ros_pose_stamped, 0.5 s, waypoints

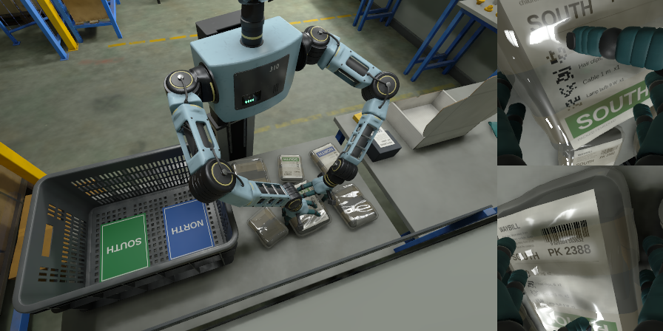R 445 14 52, 15 35 -93, -37 -85 -38, 112, tips 19 -67 129, 19 66 130, -19 69 129, -19 -64 130. L 397 94 53, -15 -34 -93, -36 -85 38, 112, tips 19 68 130, 19 -68 130, -19 -66 131, -19 65 131. Base. Camera 618 -361 966, -45 29 -84, 52 85 2
right_pose: {position: {x: 0.4447, y: 0.0141, z: 0.0521}, orientation: {x: -0.961, y: 0.198, z: -0.040, w: 0.189}}
right_gripper: {position: 0.1117}
right_thumb: {thumb_x: 0.0186, thumb_y: -0.0671, thumb_z: 0.1293}
right_index: {index_x: 0.0186, index_y: 0.0661, index_z: 0.1302}
right_middle: {middle_x: -0.0186, middle_y: 0.0694, middle_z: 0.1288}
right_ring: {ring_x: -0.0186, ring_y: -0.0641, ring_z: 0.1303}
left_pose: {position: {x: 0.3970, y: 0.0937, z: 0.0526}, orientation: {x: 0.962, y: -0.197, z: -0.040, w: 0.187}}
left_gripper: {position: 0.1117}
left_thumb: {thumb_x: 0.0186, thumb_y: 0.0679, thumb_z: 0.1296}
left_index: {index_x: 0.0186, index_y: -0.0684, index_z: 0.1296}
left_middle: {middle_x: -0.0186, middle_y: -0.0657, middle_z: 0.1305}
left_ring: {ring_x: -0.0186, ring_y: 0.0647, ring_z: 0.1309}
base: {forward: 0.0000, left: 0.0000, turn_left: 0.000}

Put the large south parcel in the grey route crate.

right_pose: {position: {x: 0.4456, y: 0.0178, z: 0.0432}, orientation: {x: -0.960, y: 0.200, z: -0.040, w: 0.191}}
right_gripper: {position: 0.1096}
right_thumb: {thumb_x: 0.0186, thumb_y: -0.0637, thumb_z: 0.1308}
right_index: {index_x: 0.0186, index_y: 0.0648, index_z: 0.1299}
right_middle: {middle_x: -0.0186, middle_y: 0.0654, middle_z: 0.1299}
right_ring: {ring_x: -0.0186, ring_y: -0.0651, ring_z: 0.1301}
left_pose: {position: {x: 0.3964, y: 0.0898, z: 0.0439}, orientation: {x: 0.961, y: -0.199, z: -0.040, w: 0.189}}
left_gripper: {position: 0.1103}
left_thumb: {thumb_x: 0.0186, thumb_y: 0.0649, thumb_z: 0.1300}
left_index: {index_x: 0.0186, index_y: -0.0639, index_z: 0.1309}
left_middle: {middle_x: -0.0186, middle_y: -0.0635, middle_z: 0.1309}
left_ring: {ring_x: -0.0186, ring_y: 0.0643, ring_z: 0.1305}
